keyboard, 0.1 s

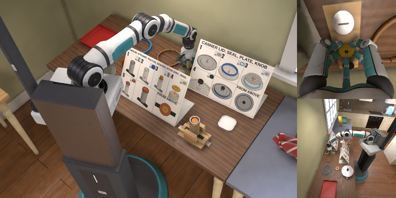R 115 1448 1401, 0 100 0, 16 0 99, 42, tips 0 -28 147, 27 -9 147, 17 23 146, -17 24 147, -27 -9 146. Base. Camera 1483, -7 78 62, 100 9 0

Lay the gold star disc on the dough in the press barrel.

> r9 x16
